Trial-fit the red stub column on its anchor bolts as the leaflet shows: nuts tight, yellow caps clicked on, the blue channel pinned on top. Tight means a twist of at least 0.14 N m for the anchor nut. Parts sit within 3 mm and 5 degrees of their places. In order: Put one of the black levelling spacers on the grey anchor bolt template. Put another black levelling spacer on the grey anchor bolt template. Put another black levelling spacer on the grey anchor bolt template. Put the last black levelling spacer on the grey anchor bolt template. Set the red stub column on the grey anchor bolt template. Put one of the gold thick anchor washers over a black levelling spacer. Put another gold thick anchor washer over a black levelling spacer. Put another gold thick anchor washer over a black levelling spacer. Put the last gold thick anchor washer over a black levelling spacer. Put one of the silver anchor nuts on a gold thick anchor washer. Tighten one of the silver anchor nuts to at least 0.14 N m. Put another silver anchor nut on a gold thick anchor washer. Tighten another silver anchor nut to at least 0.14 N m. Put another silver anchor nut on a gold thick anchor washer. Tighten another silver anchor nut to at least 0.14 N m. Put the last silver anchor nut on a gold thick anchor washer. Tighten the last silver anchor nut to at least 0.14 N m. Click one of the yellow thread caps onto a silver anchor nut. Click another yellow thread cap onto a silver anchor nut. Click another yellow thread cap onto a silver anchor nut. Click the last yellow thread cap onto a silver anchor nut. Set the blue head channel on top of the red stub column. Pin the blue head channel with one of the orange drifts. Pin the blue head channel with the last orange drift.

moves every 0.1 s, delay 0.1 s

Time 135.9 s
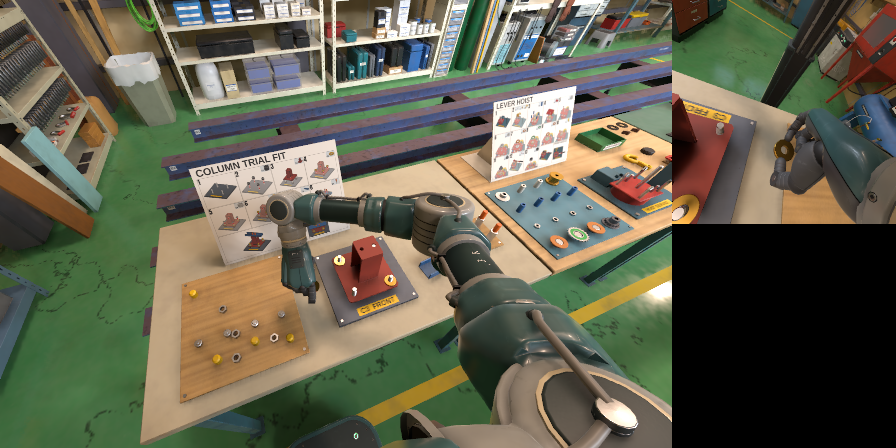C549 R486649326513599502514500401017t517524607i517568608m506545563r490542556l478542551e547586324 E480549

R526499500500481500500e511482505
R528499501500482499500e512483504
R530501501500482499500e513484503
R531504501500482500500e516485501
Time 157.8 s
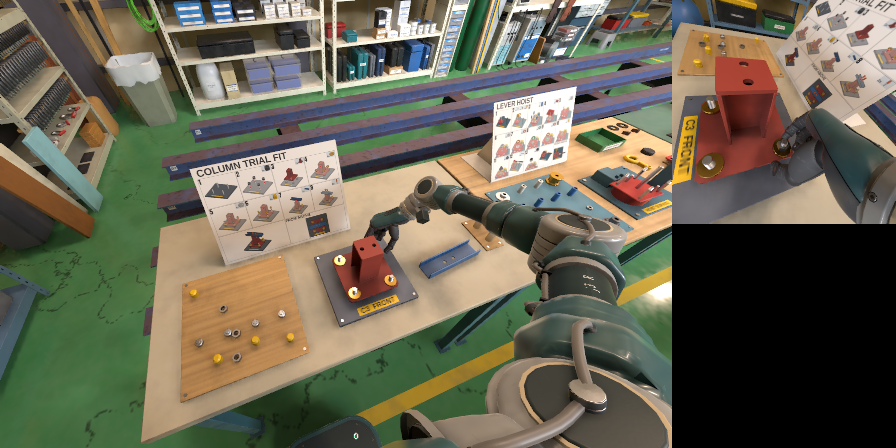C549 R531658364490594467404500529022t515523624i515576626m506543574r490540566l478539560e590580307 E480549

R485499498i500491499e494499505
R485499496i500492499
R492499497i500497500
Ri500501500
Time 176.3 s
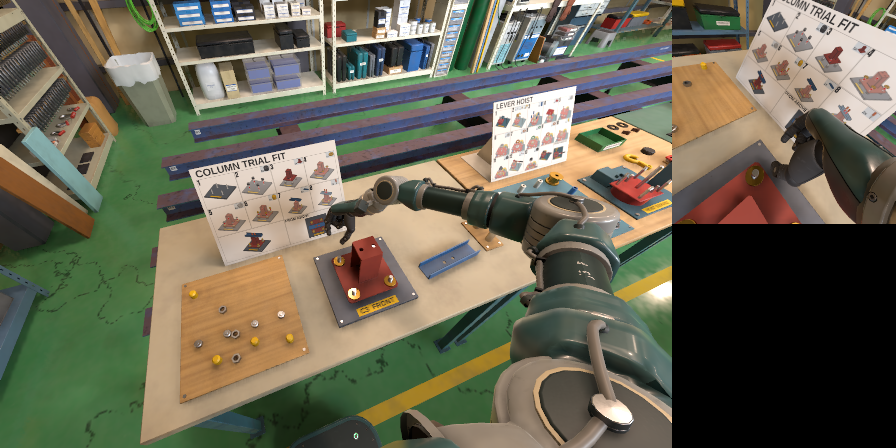C549 R495646364477593471422500563020t515523624i515571625m506544574r490540566l479539559e585575312 E480549

R450495474499495501500
R451494472500495501500
R452493470500495500500
R453492469501495500500e471498514
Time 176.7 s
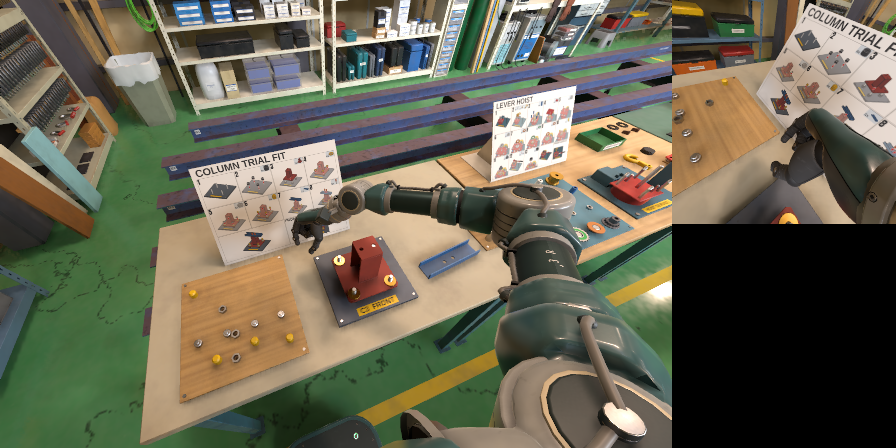C549 R474644353478592468418500557020t515523624i515571625m506544574r490540566l479539559e575576318 E480549

R453493469501496500500
R453494469501498499500
R453496468501500499500
R453497468502502499500
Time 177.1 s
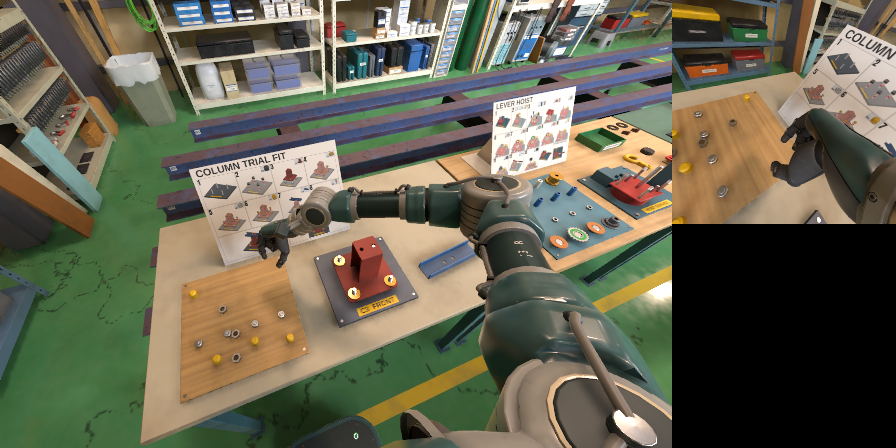C549 R454642340480592467415500552020t515523624i515571625m506544574r490540566l479539559e562575324 E480549

R454502468502504499500
R454507469501506500500
R457517472501507500500e461523496
R462527476502506499500e461525492
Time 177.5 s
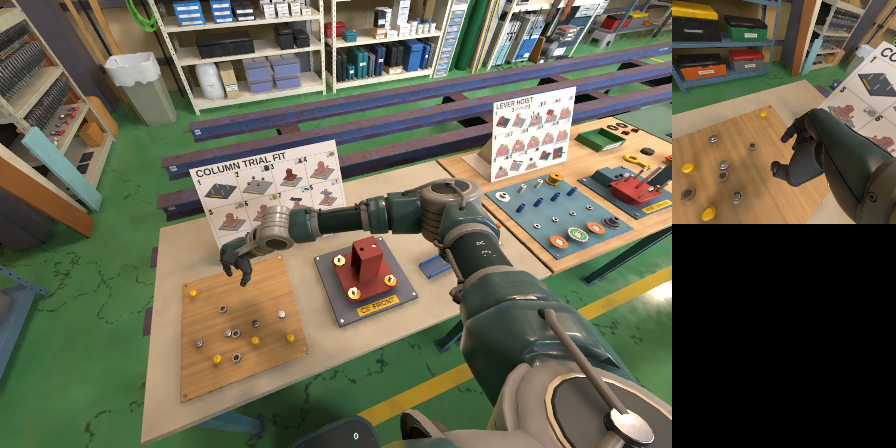C549 R434642327480593470418500557020t515523624i515571625m506544574r490540566l479539559e546581326 E480549

R474536483501505499500e471527489
R486539490
R496526496
R500508498501501500500
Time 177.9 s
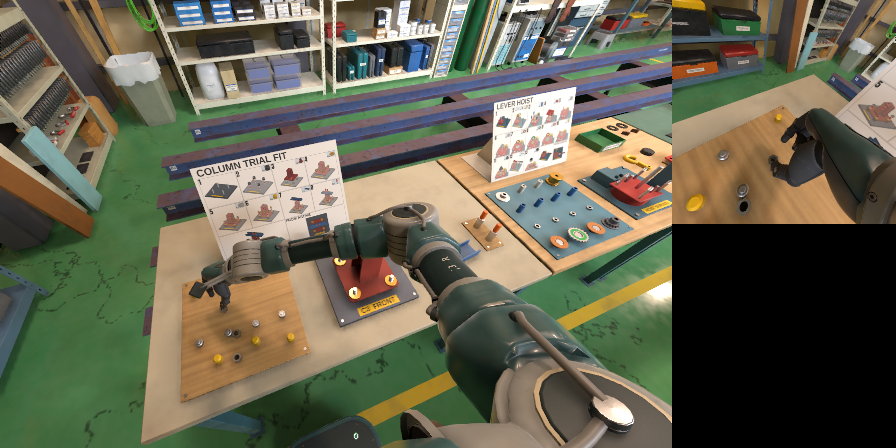C549 R423656320479594472422501562020t515523624i515572625m506544574r490540566l479539559e534592322 E480549

R500500499
hold
R499501499
R499508498
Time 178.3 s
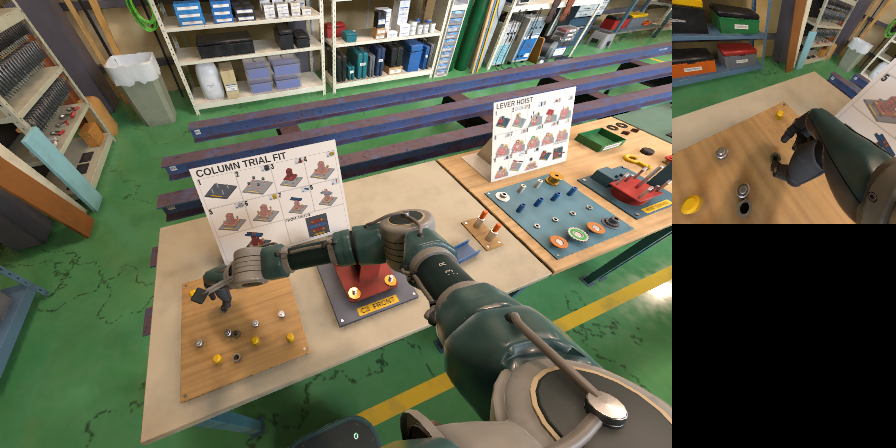C549 R422659320479594473422500563020t515523624i515572625m506544574r490540566l479539559e533593321 E480549

R499516498
R500517499
R500514499
R500511499
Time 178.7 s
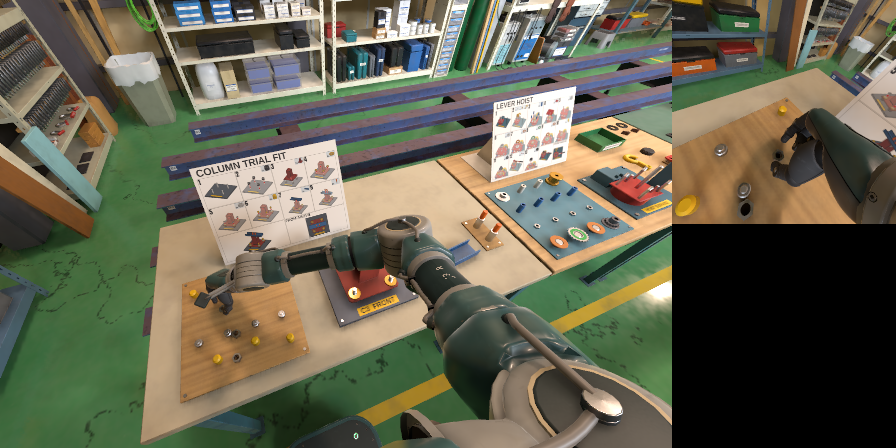C549 R422664320479594473422500563020t515523624i515572625m506544574r490540566l479539559e532596319 E480549

R499508499
R500505499
hold
hold
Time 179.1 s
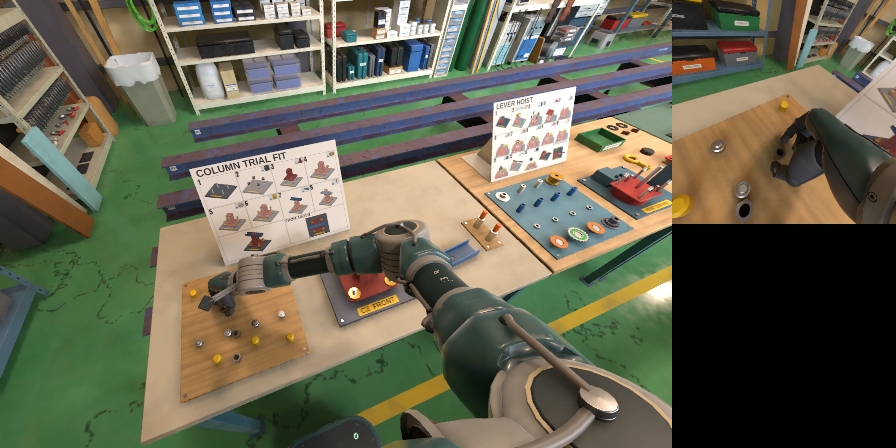C549 R422667320478594473422500563020t515523624i515572625m506544574r490540566l479539559e531598318 E480549

Rt500502500i500497500m500500499
Rt500506499i500493499m500500497r500500498l500501498
Rt501512498i501488498r500500497l501500497
Rt501514497i501488497m500500497l501500497
R499501499t500512498i501491498m500500497r500500497l501501498
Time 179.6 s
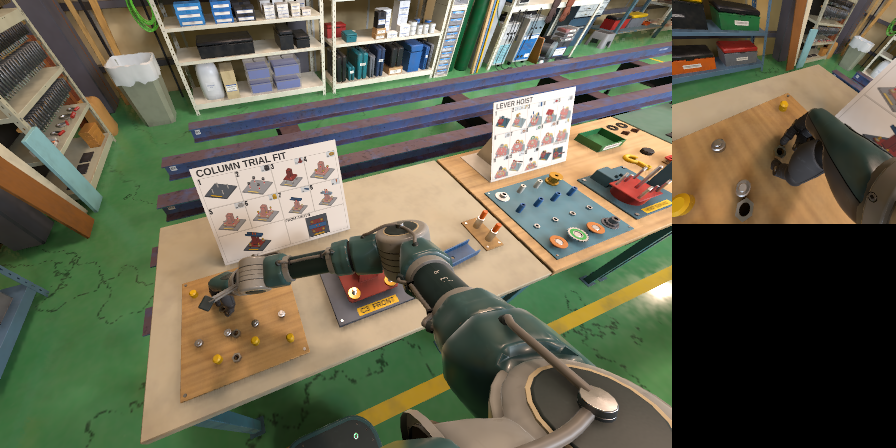C549 R422667320479594473422500563012t516527623i516565624m507544572r490540564l479539558e531598318 E480549

Ri501493498m500500497r500500497l500500498
Rt500509498i501492498m500500497r500500497l500500498
Rt500509498i501491498m500500497r500500497l500500498
Rt500512497i501489497m500500497r500500497l500501498
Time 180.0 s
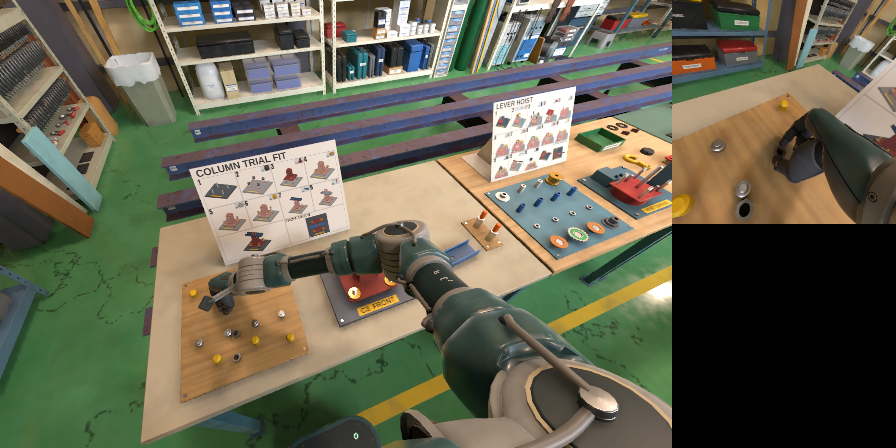C549 R422667320479594473422500563006t516532623i516562624m507544568r490540561l479539555e531598318 E480549

Rt500516495i502485495m500500497l500501498
Rm500500497r500501498l500501498
Rt501518494i503483494m500501498
Rm500501498l500501499
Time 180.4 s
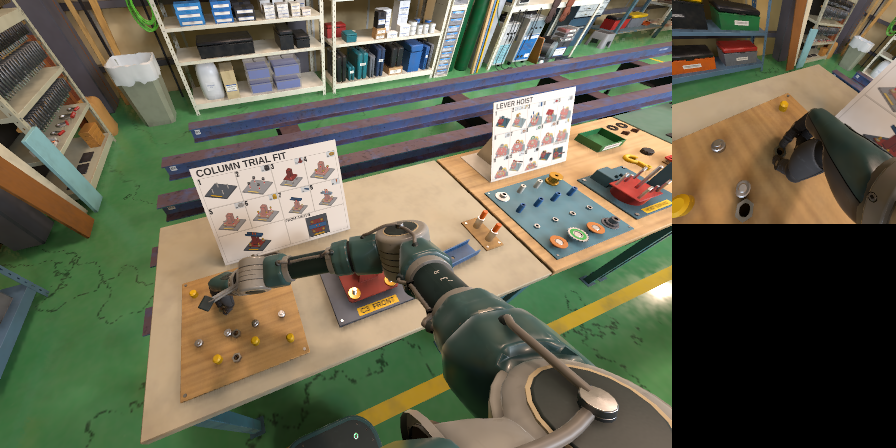C549 R422667321479594473422500563005t516532623i516561624m507544564r491540558l479541552e531598318 E480549

Rr499501499
hold
R500500498t501517495i503485495r499501499
R500494498t500514496i502487496r500502499
R501486499500499500500t500509497i501491497
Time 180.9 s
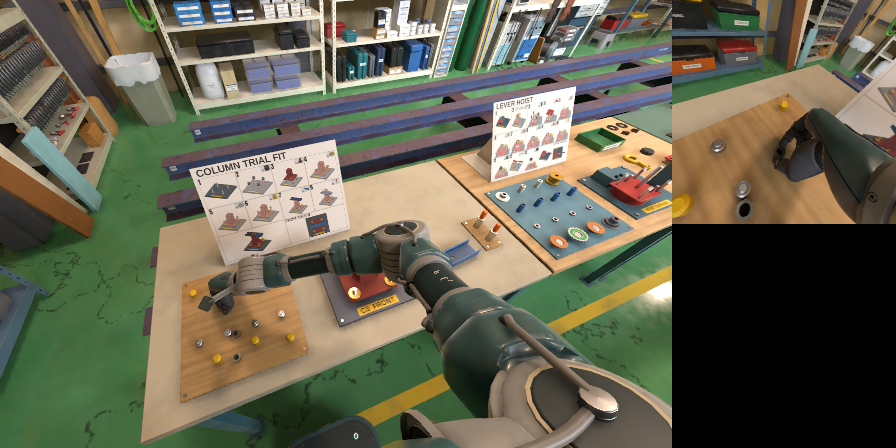C549 R422667320479594473422500563005t516533623i517561625m507545563r490542556l478542551e531598318 E480549

R508479504501494501500t500504499i500496499e509478513
R517477507501487500500t501502499i500498499m500500501r500500501e514465518
R524480510500483500500i500497499m500500502l500500501
R526484510499481500500m500500503r500499502l501499502
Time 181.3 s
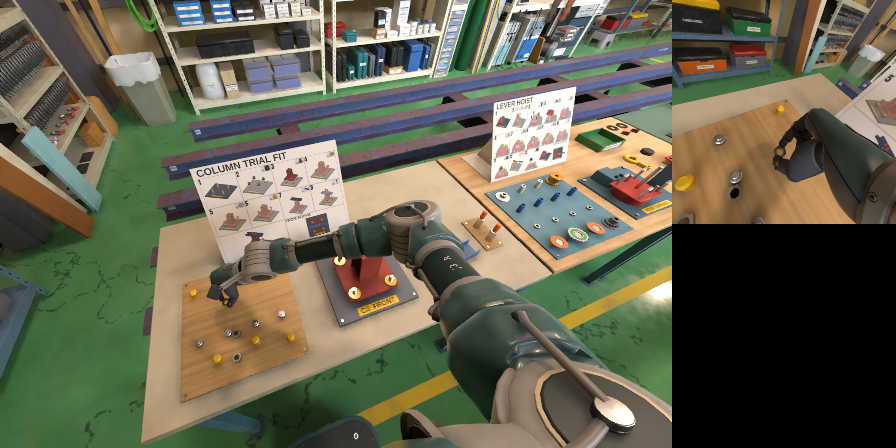C549 R427659322482594472415500553007t515532624i516562625m507545563r490543556l478542551e535590323 E480549

R525487511500481500500t500504499i500496499
R523489511500481500500t500505499i500495499m500500501
R522491509500480499500t500504499i500496499m500500499l500500499
R521492508500480500500t500503500i500497500
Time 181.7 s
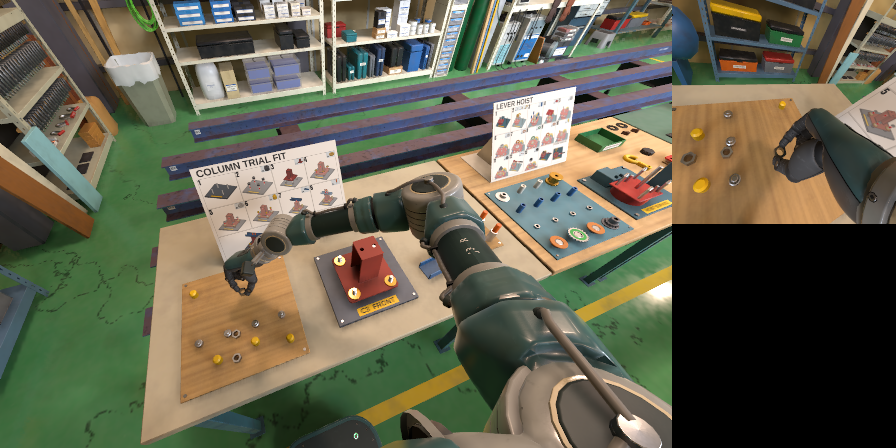C549 R439654327491594468404500527007t515532623i515562625m507545565r490542558l479541553e542578327 E480549

R520492507499480500500t500502500m500500501l500500501
R519493507499480500500t501503499i501497499r500500501
R519494507500480500500t501504499i501495498l500500501
R519495507500480500500i501497499
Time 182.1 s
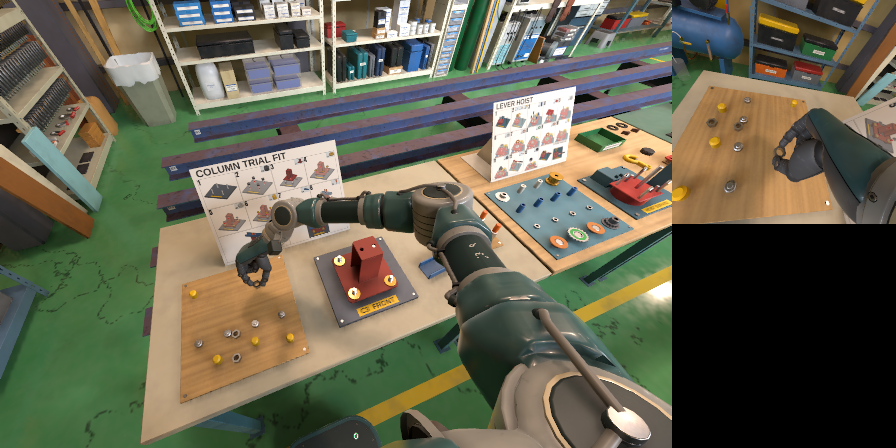C549 R448651331500594465400499497007t516531624i516562625m507545566r490542559l478541553e545581326 E480549

R518495507500481500500t500502500i500498500
R518495507500481500500t500503499m499499501
R518495507500481499500l501500501
R518495506501480499500i500496499r500500501
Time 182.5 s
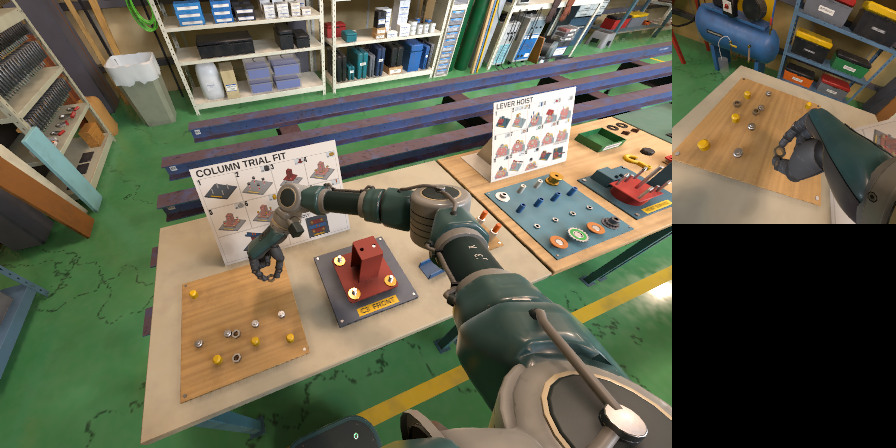C549 R456649335510594467405499469007t516531624i516563625m506544566r490542559l478541553e544582325 E480549

R518495506501480500500t500504499i500495498e489494503
R518496507500481500500t500505499i501494498r499500500e487494503
R518496507500481499500t500506499i501493498m500501499r500500498l500500499
R518496506500481499500t501508498m500501498l500501498
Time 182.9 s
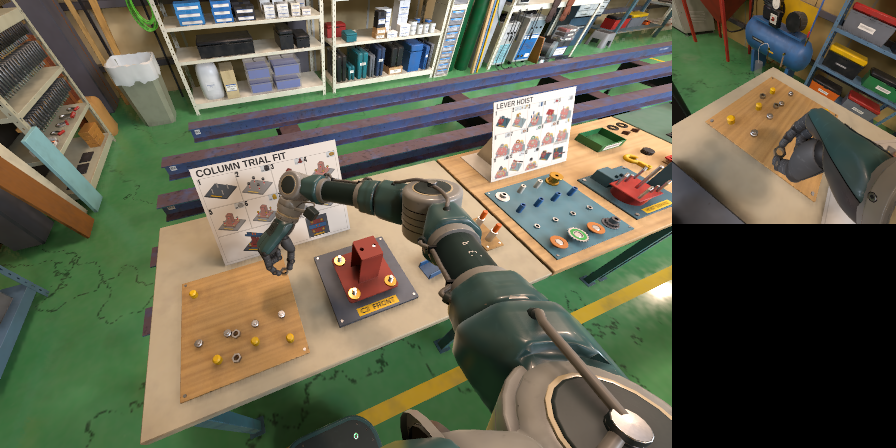C549 R465647339519594472418499443006t516531624i516562625m506544567r490542560l479541554e540580326 E480549

R519496506500481499500t501509498i501492498m500501498r500501497
R520497506500480499500m500501498l500501498
R520497506500480499500m500500498
R520497506500481500500
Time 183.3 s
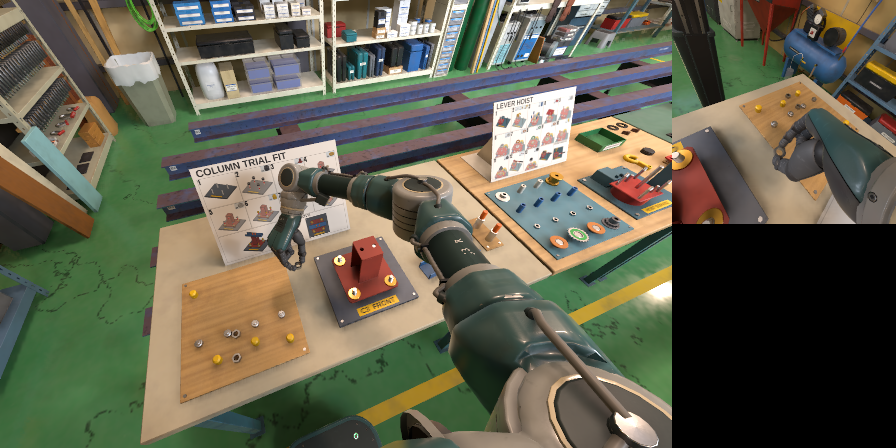C549 R474646342526594479438499421006t516532624i516561625m506545564r490543557l478542552e536579327 E480549

R521497507500481500500
R522497508500481499500t501507498i501493498e492493501
R523497508500481499500t501506498i501494498e493492502
R524498508500481500500t501507498i501493498
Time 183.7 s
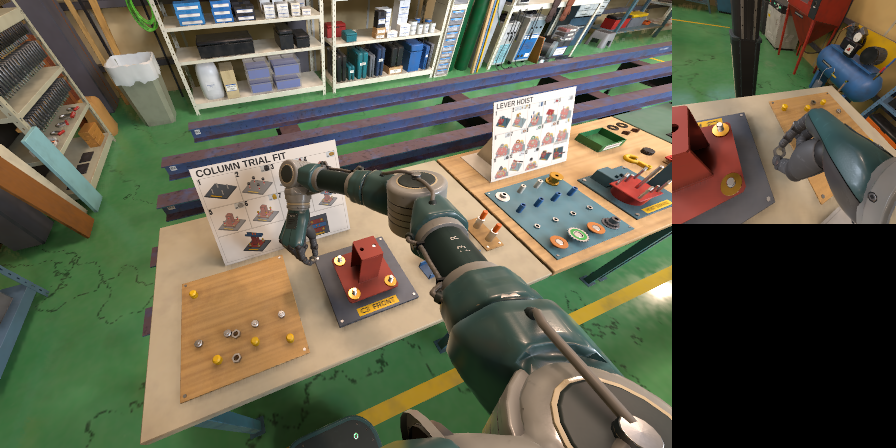C549 R484645346531594487463499407006t516532624i516562625m506545563r490543557l478542551e533577327 E480549

R527500509500481500500t501506498i501494498
R529503510501481499500t500503499i500497499m500500501r500500501l500499501
R528511509501483499500m500500503r500499502l501499502
R523517507500486499500
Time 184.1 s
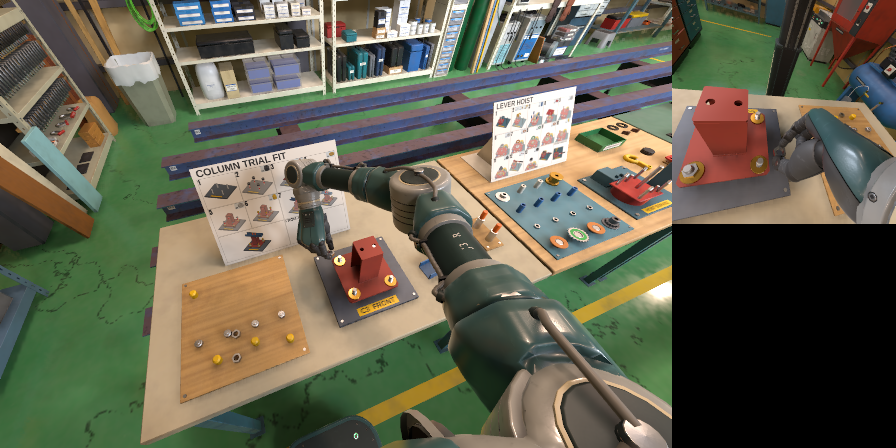C549 R496646352534594497491500400007t516531624i515562625m506545563r490543557l478541552e535575328 E480549

R513513503500492500500m500500503r500499502
R502505499500497500500l500500501
R499500498
R499499498
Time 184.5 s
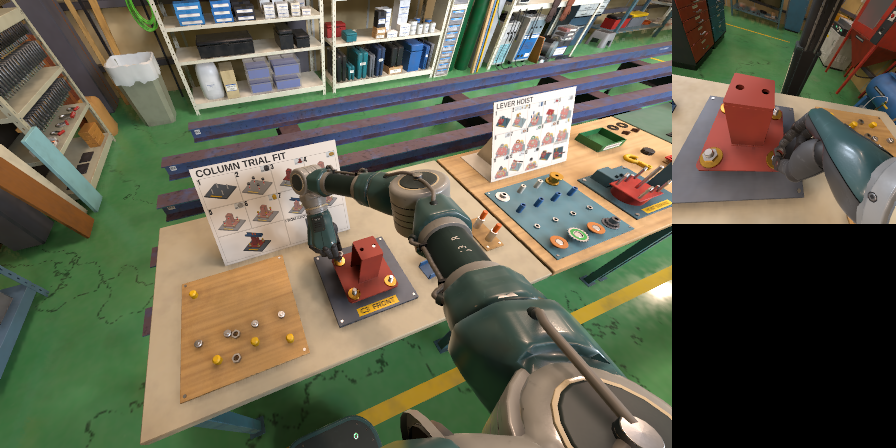C549 R500651353534594500501499400007t516531624i515562625m506544567r490541559l478541554e535577327 E480549

hold
R500500499501500500500m500500501
R500502498502500501500
R500503498
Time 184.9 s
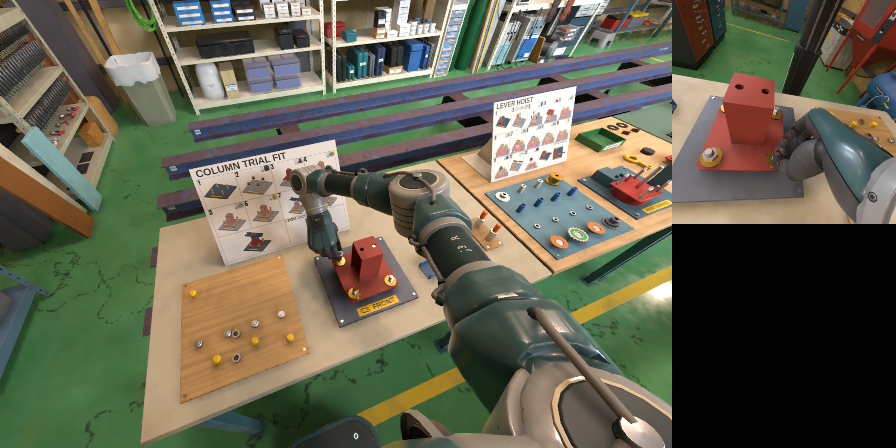C549 R501651354534594501501500400007t516531624i515562625m506544567r490541559l478541554e535577327 E480549

R500504498
R499505498
R499506498
R500509498
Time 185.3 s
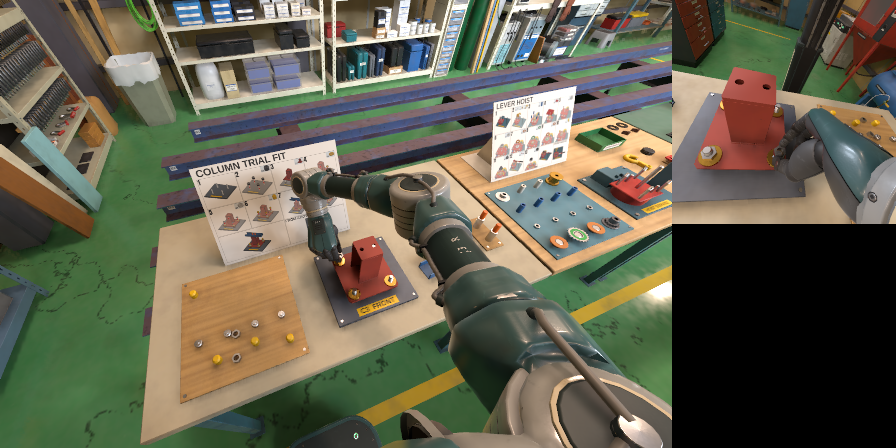C549 R501653353533594501501501400007t516531624i515562625m506544567r490541559l478541554e535578327 E480549

R500511498
R500507498
Rt500505499r500500501
Rt500506499i500496499
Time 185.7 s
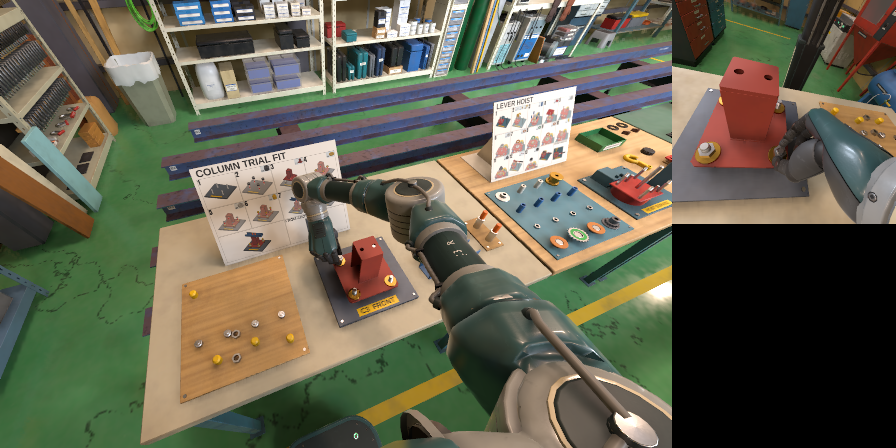C549 R501657353533594501501501400007t516531624i515561625m506544567r490541560l478541554e534580326 E480549

Rt501507499i501495499m500500499r500500499
R500500499500502500500t501509498i501494498m500500498r500501498l500500499
R500500500500514499500i501493498m500500497r500501497l500501498e497501500
R500500501499527499500t500509498i501492498
R500500502499532500500m500501498r500501498l500501498
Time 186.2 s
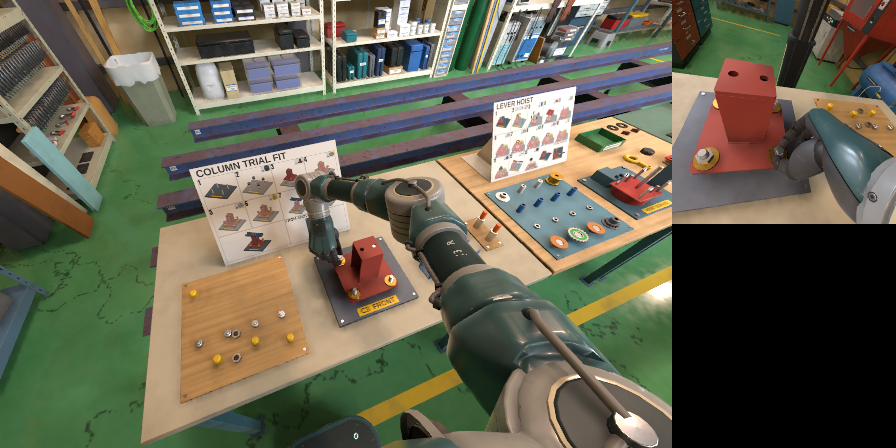C549 R501657354534594496487501401006t516532624i516561625m506544565r490542558l478541553e534580327 E480549

R501500501499533500500m500501498
R501500500500533500500
R501500500500531500500e527501498
R501500499500520500500
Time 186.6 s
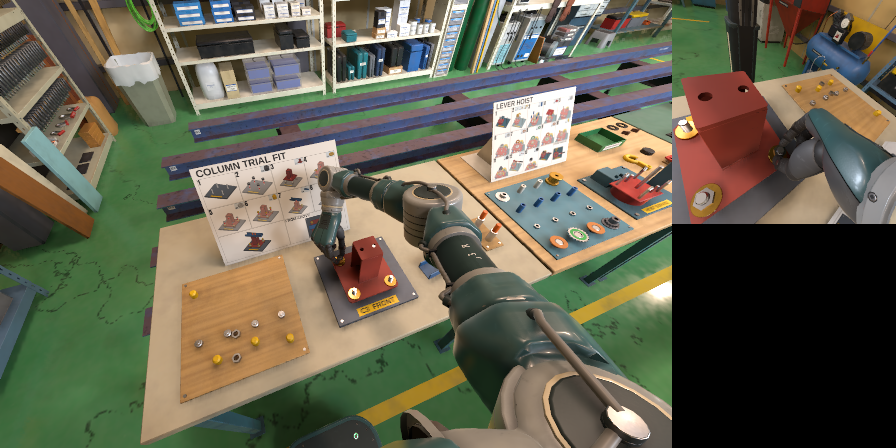C549 R501657354528594480442500418006t515532624i516562625m506545563r490543556l478542551e541582326 E480549

hold
hold
Rt502506498i501493498
Rt500502499i500498499
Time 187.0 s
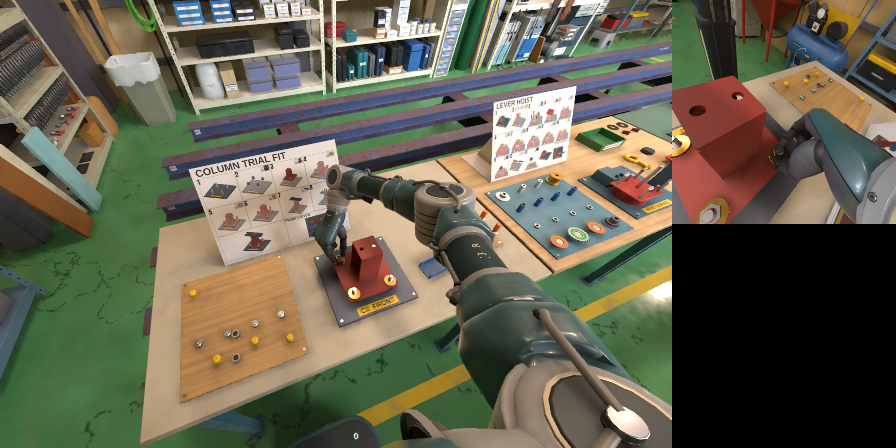C549 R501656354526594476433500426006t515532624i516562625m506545563r490543556l478542551e546581326 E480549

Rt499500500i500501500
Rt500499500i500502500
Rt500498500i500502500
Rt500498500i500502500
Rt500494500i500505500m500500502r500499501l500499501
Rt500494500i500505500m500499505r500498504l500500503
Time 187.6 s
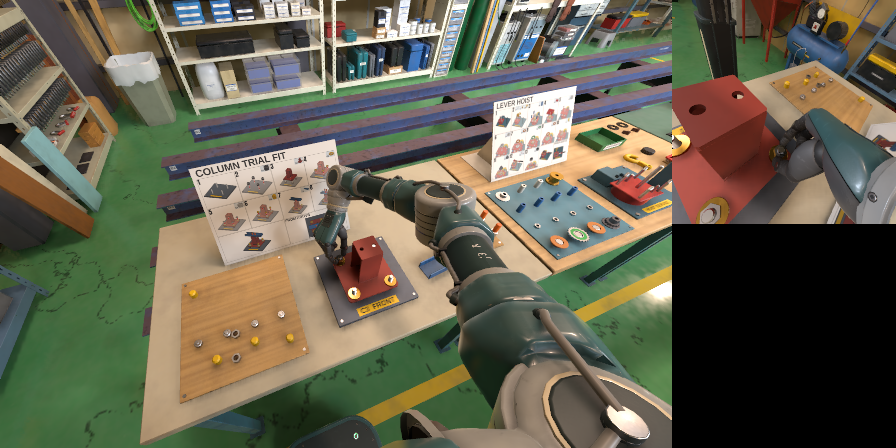C549 R501656354526594476433500426011t515530624i516565625m506545563r490543556l478542551e546581325 E480549

Rm500500506l500499504
Rm500500506r500497504l501498506
R502499499t500499500m500500506r500499505
R513500499m500500502l500500502
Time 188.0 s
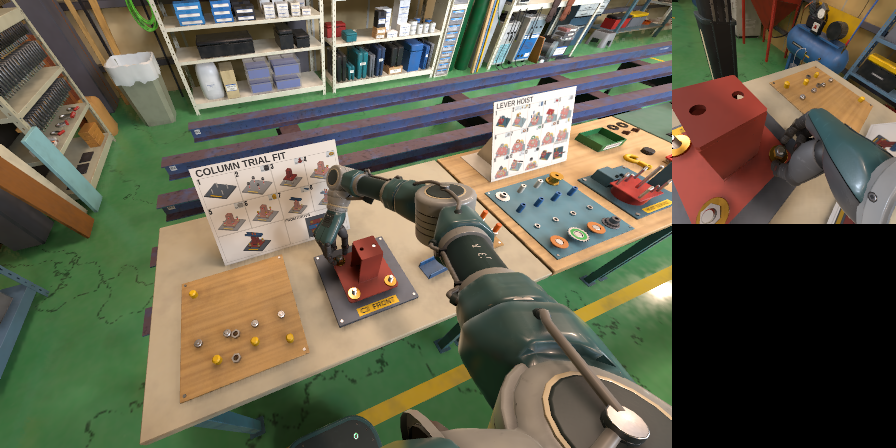C549 R501656354526594477433500426018t515524624i516570625m507545570r490540561l478540557e546581325 E480549

R522501500m500500502r500501503l500500502
R515501502i499500500m500500502r500500502
R500499504m500499503
R489499504m500499501l501499501
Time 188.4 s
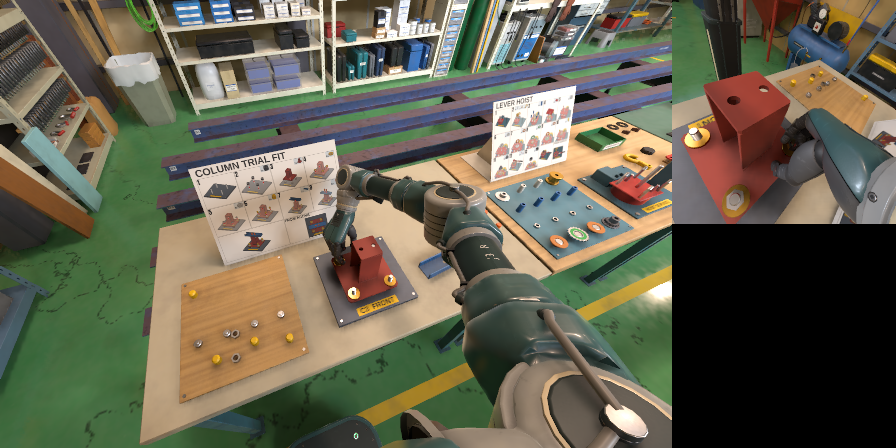C549 R507657355525594476433499426018t515524624i515570625m507544573r490540565l478540559e549582325 E480549

R486498504m500500501
R486498509
R488498514
R493499513501501500500
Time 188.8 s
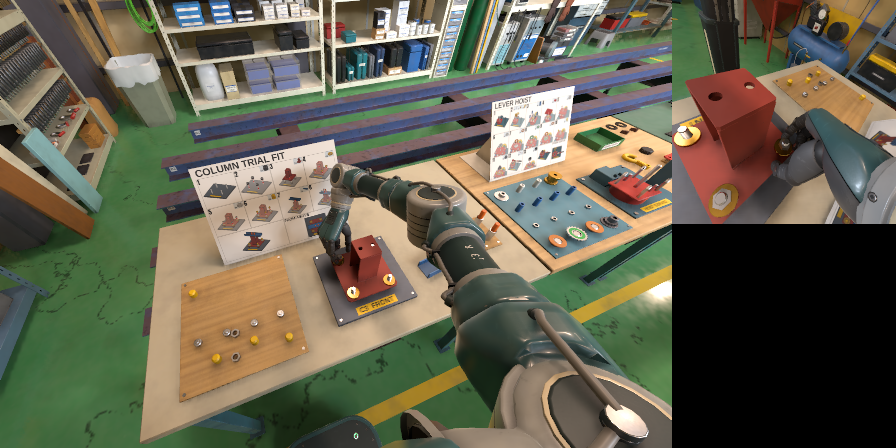C549 R502657358526594476434499425022t515524624i515578626m507544574r490540566l479539560e542583326 E480549

R495499506i500491499
R486499488i500493499
R475499472i500498500
R483499474i500501500e515498499
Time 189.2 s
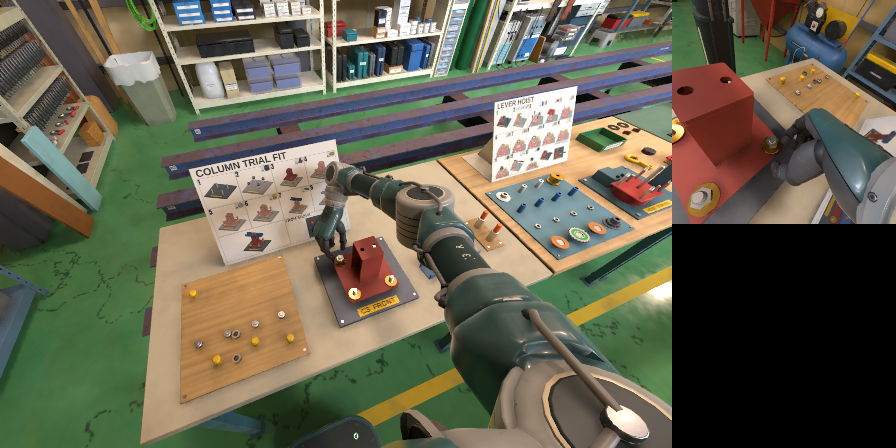C549 R498657357526594476433500426018t515524624i515569625m507544575r490540566l479539560e538583325 E480549

R498498485
R508499492
R511500492t503501500
R511500489t507501501
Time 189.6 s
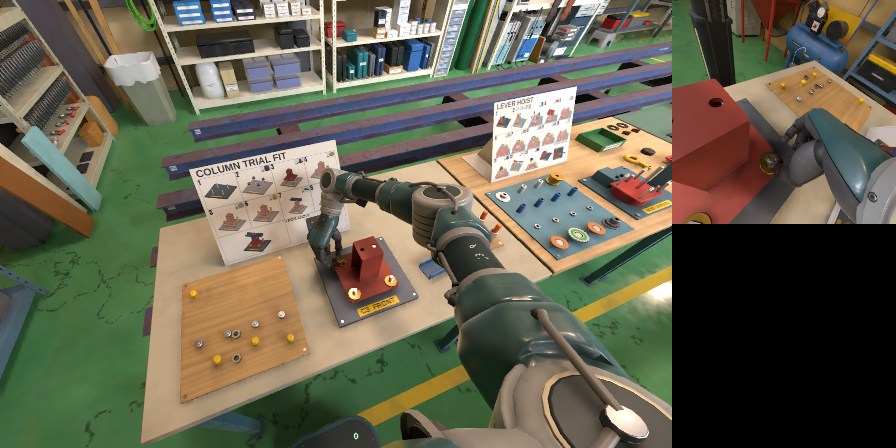C549 R497657352525594477433500426021t509521624i515570625m507544575r490540566l479539560e545582325 E480549

R508500485t509504501
R505500485t510507500
R504500492t506510499
R514500510t502507499
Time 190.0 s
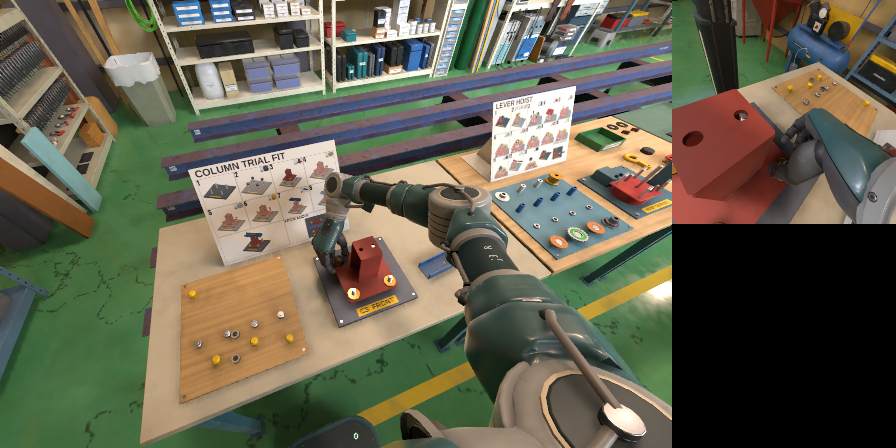C549 R500657347526594477433500426020t518522625i515570625m507544575r490540566l479539560e552582324 E480549

R524500524t498500500
R516500521t496498500
R501500510
R491499504
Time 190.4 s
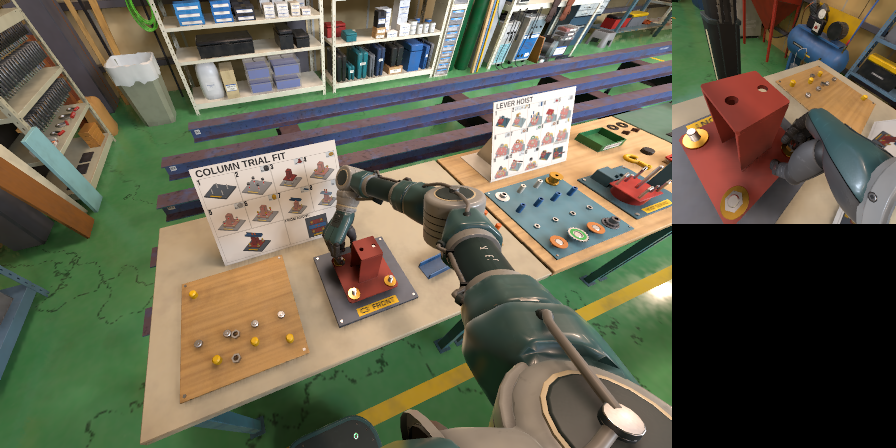C549 R507658355525594476433499426018t516524624i515571625m507544575r490540566l479539560e550582324 E480549

R487498505
R488499510
R491499513i499495500
R495499511i500491499
